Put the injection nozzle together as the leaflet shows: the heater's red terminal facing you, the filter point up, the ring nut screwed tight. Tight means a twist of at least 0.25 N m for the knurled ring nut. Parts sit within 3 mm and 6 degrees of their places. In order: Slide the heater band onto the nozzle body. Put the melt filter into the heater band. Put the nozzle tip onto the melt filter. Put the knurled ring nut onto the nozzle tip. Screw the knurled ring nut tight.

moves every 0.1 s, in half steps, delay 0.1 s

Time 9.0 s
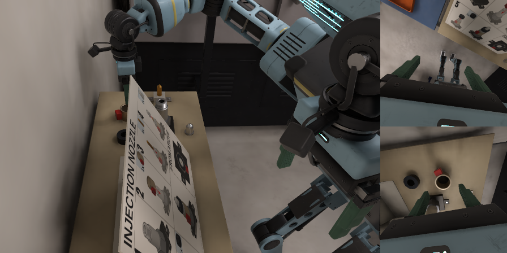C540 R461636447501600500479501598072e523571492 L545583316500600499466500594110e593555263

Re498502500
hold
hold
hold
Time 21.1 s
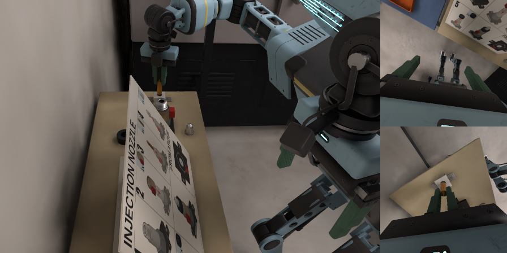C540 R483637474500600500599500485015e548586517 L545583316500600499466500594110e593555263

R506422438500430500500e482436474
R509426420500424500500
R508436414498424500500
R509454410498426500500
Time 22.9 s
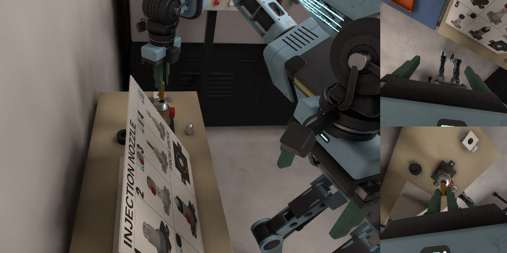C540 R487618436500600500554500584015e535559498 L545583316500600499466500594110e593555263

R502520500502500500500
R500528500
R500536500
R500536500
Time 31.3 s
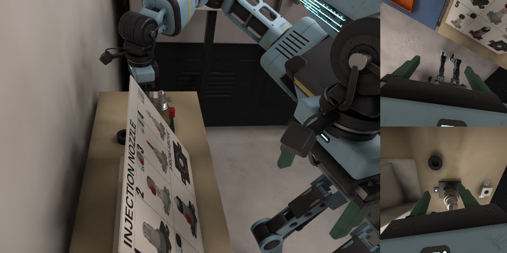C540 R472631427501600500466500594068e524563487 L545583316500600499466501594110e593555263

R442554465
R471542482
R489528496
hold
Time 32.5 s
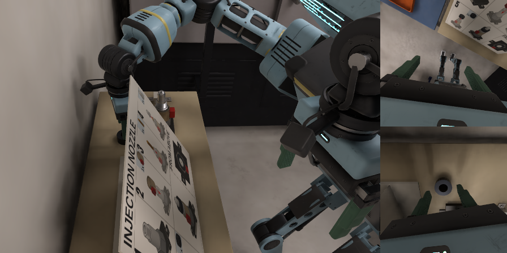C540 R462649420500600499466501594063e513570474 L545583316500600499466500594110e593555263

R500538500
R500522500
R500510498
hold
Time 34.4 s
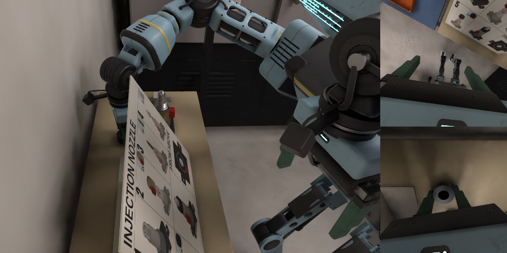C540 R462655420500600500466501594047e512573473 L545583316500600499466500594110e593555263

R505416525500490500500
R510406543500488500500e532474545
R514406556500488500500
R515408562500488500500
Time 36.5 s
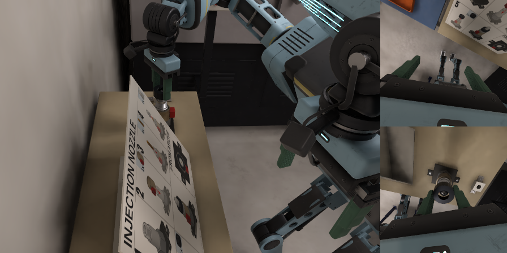C540 R487626436500600500443500582047e532566500 L545583317500600499466500594110e593555263

R500522500
R500516500
hold
R500506498
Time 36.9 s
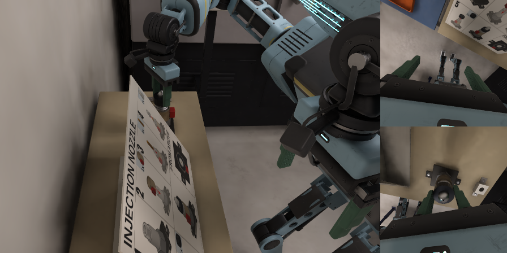C540 R487631436500600500443500582047e531568500 L545583316500600499466500594110e593555263

hold
hold
R500506498500528500500
R500506498500562500500
R500506498500588500500
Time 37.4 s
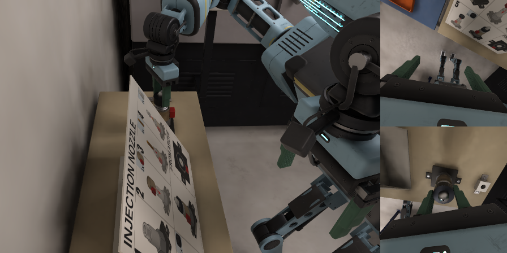C540 R487631436500600500456500590047e531568500 L545583317500600499466500594110e593555263

R500506498500606500500
R500506498500614498500e501492496
R500506498500616498500
R500506498502616498500
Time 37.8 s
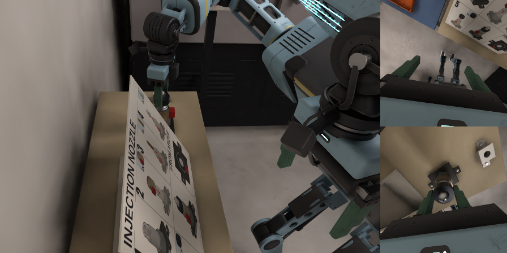C540 R487631436500600499532501595047e532565499 L545583317500600499466500594110e593555263

R502506498502616498500
R502504498500614498500
R502504498500616498500e503484493
R500504498500614498500
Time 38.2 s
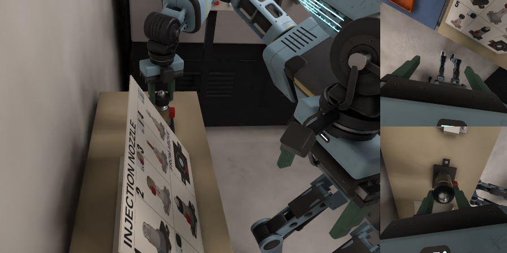C540 R487631437499600499593501538047e533561498 L545583316500600499466500594110e593555263

R500504498500616498500
R500504498500616498500
R500504498500616498500
R500504498500616498500
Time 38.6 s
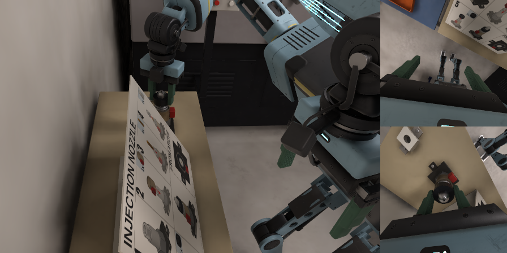C540 R487631437499600499593501464047e535557495 L545583316500600499466500594110e593555263

R500504498500616498500e502474478
R500504498500616498500
R500504498500616498500
R500502498500616498500
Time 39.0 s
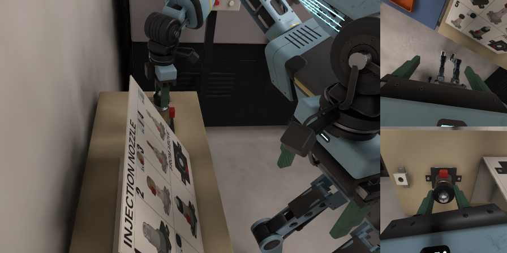C540 R487631436499600500524500403047e536550491 L545583317500600499466501594110e593555263

R500502498500616498500
R500502498500616498500
R500502498500616498500
R500502498500616498500
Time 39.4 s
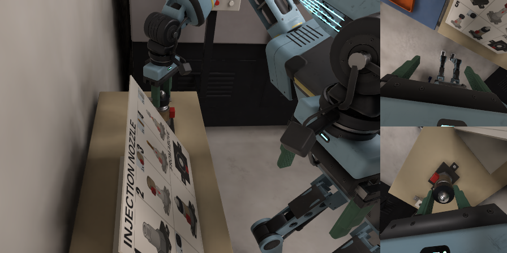C540 R487631436499600500441500419047e538543484 L545583317500600499466501594110e593555263

R500502498500612498500e507470461
R500502498502598498500e501490482
R500502498502576498500e495506505
R500500498500542498500
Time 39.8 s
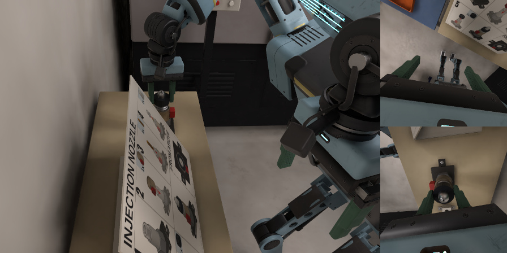C540 R487632436499600500403499476047e540537477 L545583316500600499466500594110e593555263

hold
hold
hold
R500502498500500498513
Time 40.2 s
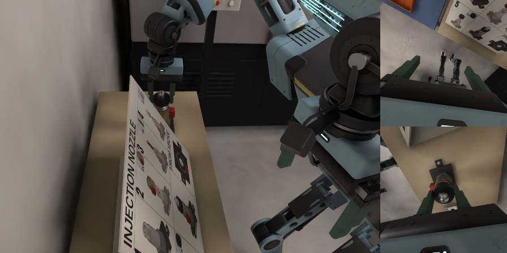C540 R487632436499600500400499494047e539537478 L545583316500600499466500594110e593555263

hold
hold
R500500500
R500500502498494500500e500508512
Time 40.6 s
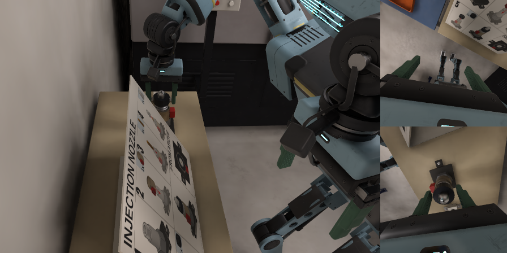C540 R487632436500600501400500495060e539537478 L545583316500600499466500594110e593555263

R502500500498470500500e493532539
R500500498500440500500e484560566
R500502500500414500500e479574569
R498500502500396500500
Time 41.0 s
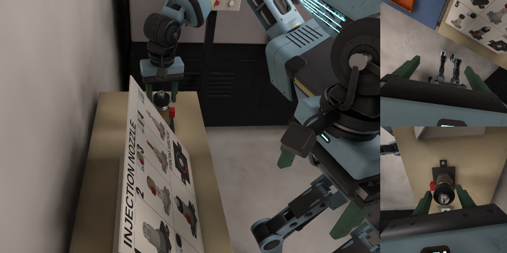C540 R487632436500600500407500464060e537544486 L545583316500600499466500594110e593555263

R500500502500386500500
R500500498498384502500
R500500498498386500500
R500500500500386500500e491532517
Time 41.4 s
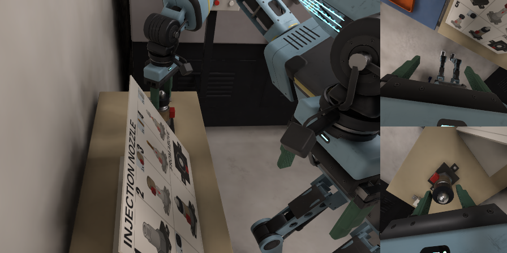C540 R487632436500600500456500410060e535554493 L545583316500600499466500594110e593555263

R498500500500384500500
R500502500498386500500
R500500500498386500500
R500500500498384502500
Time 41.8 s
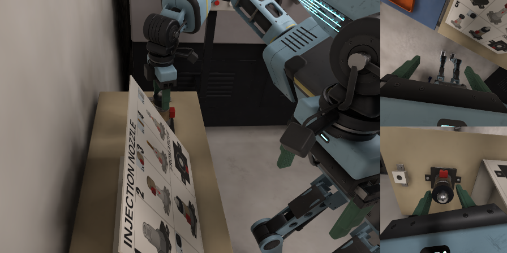C540 R487632436500600500539500408060e533560496 L545583316500600499466500594110e593555263

R500500500500384500500
R500500500500386500500
R500500500498386500500e496522509
R500500500498384500500
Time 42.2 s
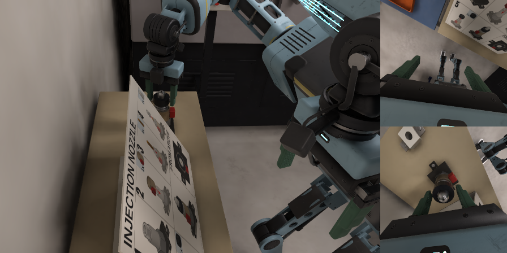C540 R487631436500600500595500470060e532563498 L545583316500600499466500594110e593555263

R500500500500384500500
R500500500500386500500
R500500500498386500500
R500500500498386500500e497518507
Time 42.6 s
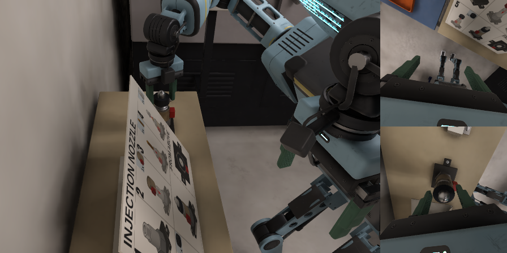C540 R487631436500600500579500562060e532567499 L545583316500600499466500594110e593555263

R500500500500384500500
R500500500500384500500
R500500500500384500500
R500500500500388500500
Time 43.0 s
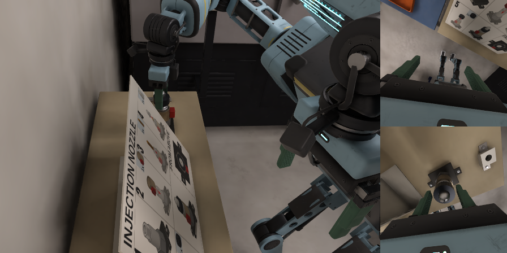C540 R487631436500600500503500600060e531570500 L545583316500600499466500594110e593555263

R500500500498404500500e497514504
R500500500498426500460
R500500502500458500460
R500500500500486500460
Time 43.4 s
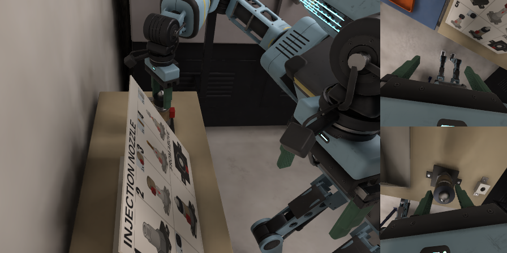C540 R487631436500600500442500581049e530572501 L545583316500600499466500594110e593555263

R502500498500498500490
R500500498500506500490
R500500498500530500490
R500500498500560500500
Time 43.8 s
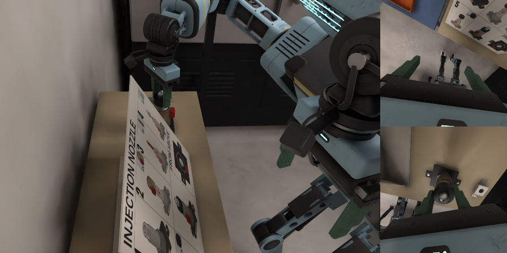C540 R487632436500600500441500581046e530572501 L545583316500600499466500594110e593555263

R502500498500588500500
R502500498500606500500e502494498
R502500498502616500500
R502500498502618498500
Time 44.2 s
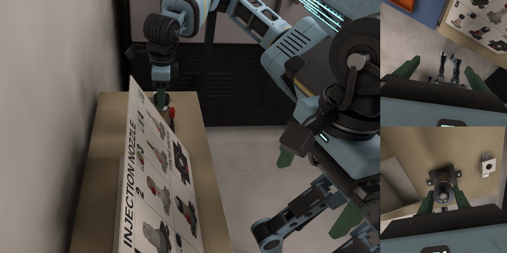C540 R487632436500600499507501600046e531570501 L545583316500600499466501594110e593555263

R500500498500618498500
R501500496500616498500e501490496
R501500496502616498500
R501500496502616498500
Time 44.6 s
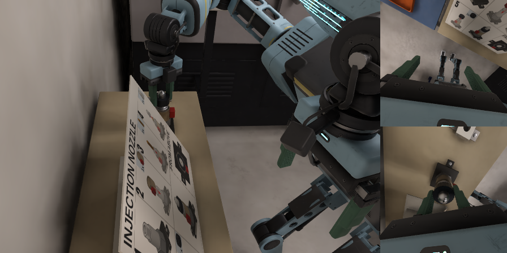C540 R487632437500600499581501559046e532568500 L545583317500600499466501594110e593555263

R501500496500616498500
R501500496500618500500e503488496
R501500496500618500500
R501500496500616500500
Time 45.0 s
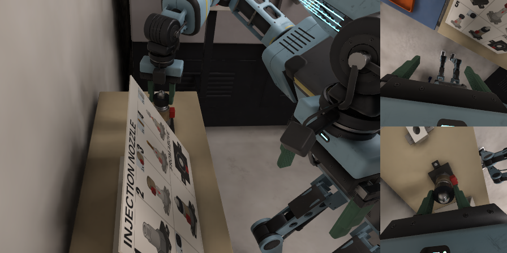C540 R487632437500600500597500476046e532565499 L545583317500600499466501594110e593555263

R501500496500616500500
R501498496500616500500
R501498496500618500500e504482491
R501498496500616498500
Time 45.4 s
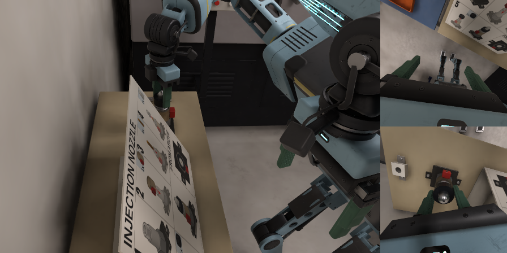C540 R487632437499600500545500411046e533561497 L545583317500600499466501594110e593555263

R500498498500616498500
R500498498500618500500
R500498498502616500500
R500498498502616498500e504472480
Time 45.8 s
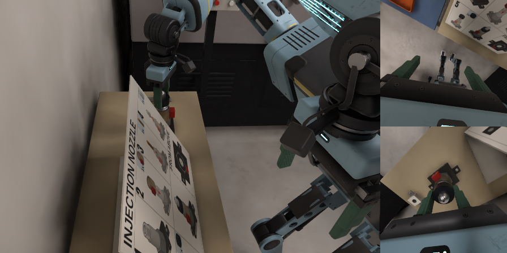C540 R487632436500600500460499408046e534556495 L545583316500600499466500594110e593555263

R500498498502614498500
R500498498502612498500
R500498498502596498500
R500498498500576498500
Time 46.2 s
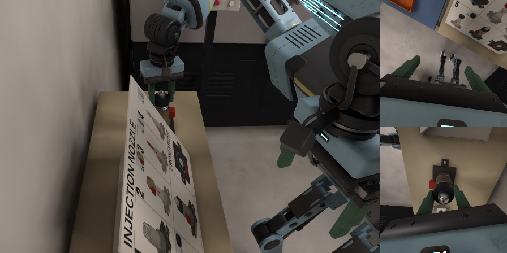C540 R487632436499600500405499468046e536549490 L545583317500600499466501594110e593555263

R500498498500544498500
hold
hold
R500498498500500498513
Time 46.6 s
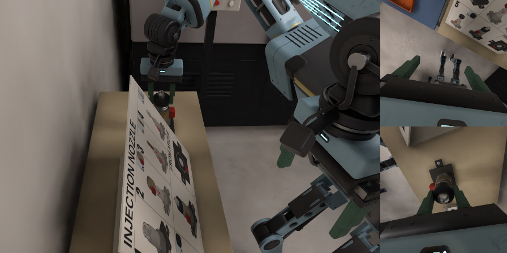C540 R487632436499600500400499494046e537546487 L545583317500600499466501594110e593555263

hold
hold
hold
R500500502500494500500
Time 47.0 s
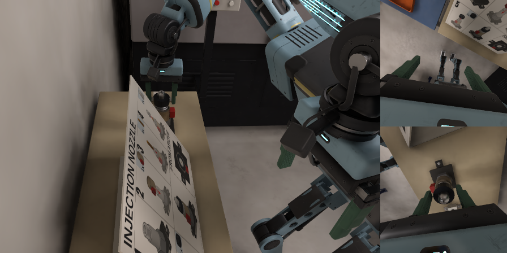C540 R487632436500600500400500495059e537546487 L545583316500600499466500594110e593555263

R500500502500470500500
R500500500498440500500e496524522
R500502500498412500500
R500500500500396500500
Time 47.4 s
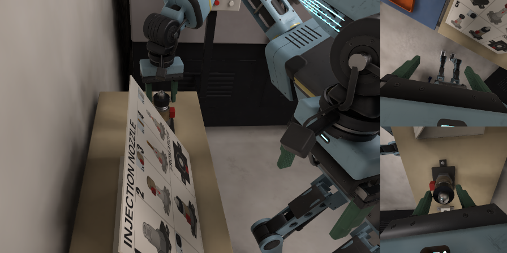C540 R487632436500600500407500464059e536548489 L545583316500600499466500594110e593555263

R500500500500386500500
R500500500498384500500
R500500500498386502500e494532521
R500500500500386502500
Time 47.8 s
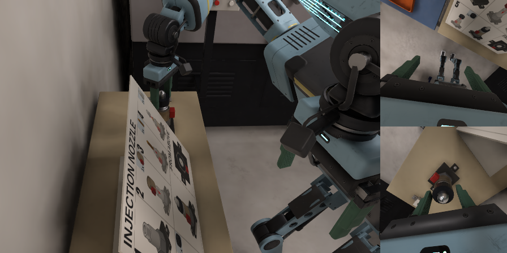C540 R487632436500600500465500406059e534554493 L545583316500600499466500594110e593555263

R500502500500384500500
R500502500500386500500
R500500500498386500500e495526513
R500500500498386500500
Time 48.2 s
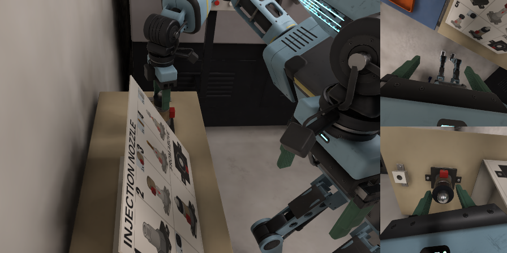C540 R487632436500600500549500413059e533560496 L545583316500600499466500594110e593555263

R500500500500384500500
R500500500500386500500
R500500500498386500500
R500500500498384500500e496522509
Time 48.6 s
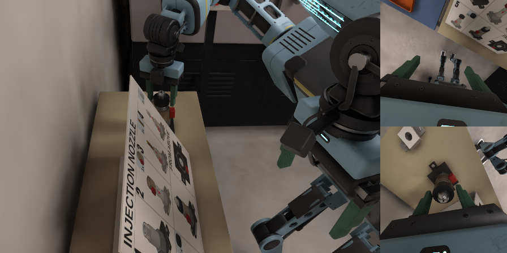C540 R487632436500600500598500481059e532564498 L545583316500600499466500594110e593555263

R500500500500386500500
R500500500500384500500
R500500500498384500500
R500500500498386500500
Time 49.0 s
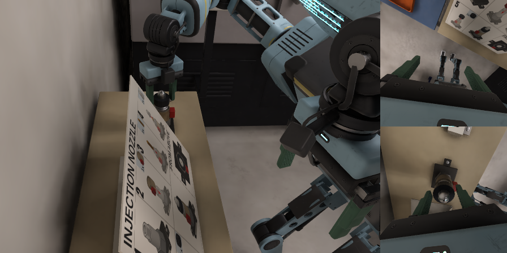C540 R487632436500600500578500563059e531567499 L545583316500600499466500594110e593555263

R500500500500386500500e495514503
R500500500500386500500
R500500500500384500500
R500500500498388500500
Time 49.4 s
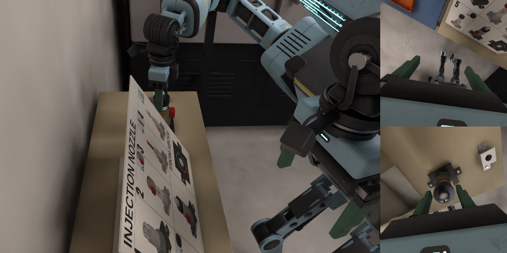C540 R487632436500600500503500600059e531570500 L545583316500600499466500594110e593555263

R500500500498404500500
R500500500500424500460
R500500500500456500460e498508502
R500500500500484500460
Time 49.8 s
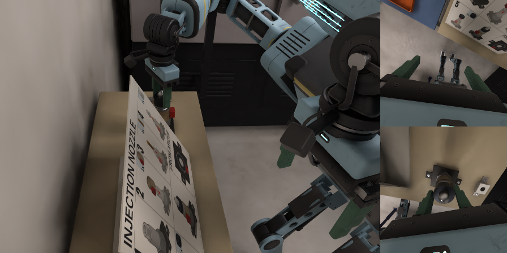C540 R487632436500600500445500584049e531571501 L545583316500600499466500594110e593555263

R500500498500498500490
R500500498500506500490
R500500498500532500490
R500500498500560500500
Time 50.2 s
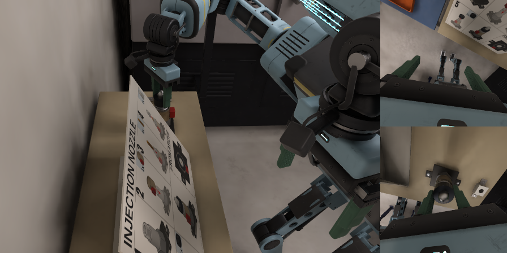C540 R487632436500600500441500580046e530572501 L545583317500600499466500594110e593555263

R500500498500588500500
R500500498500606500500
R500500498500616500500e500496498
R500500498502618500500
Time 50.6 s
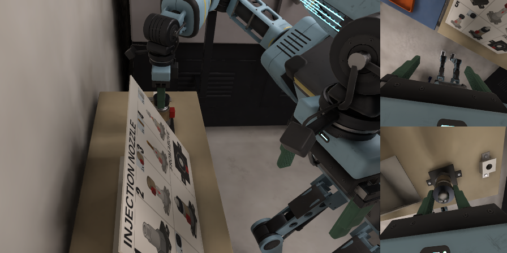C540 R487632436500600500496501600046e531570501 L545583317500600499466500594110e593555263

R500500498502616498500
R500500498500616498500
R500500498500616500500
R500500498502618500500e501488494
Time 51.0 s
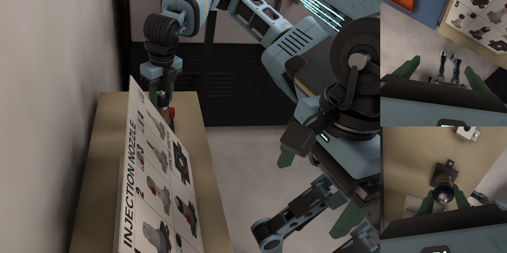C540 R487632436500600499581500559046e531568500 L545583316500600499466500594110e593555263

R500500498500618500500
R500500498500618500500
R500500498500616500500
R500500498500614500500
